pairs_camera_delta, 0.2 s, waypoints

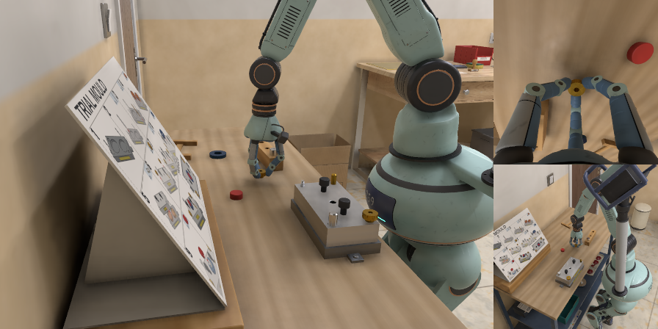R 38 16 1058, -3 93 36, -100 -3 1, 20, tips 0 -16 147, 16 10 146, -16 10 146. Base. Camera 428, 0 -93 -36

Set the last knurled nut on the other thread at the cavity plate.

position x=+13 y=-24 z=-32 rotation rx=+1.3 ry=-12.7 rz=+2.1 grip=-15 thumb thumb_x=+0 thumb_y=+16 thumb_z=-8 index index_x=-18 index_y=-13 index_z=-11 middle middle_x=+18 middle_y=-11 middle_z=-11 | base forward=+0 left=+0 turn_left=+0.0
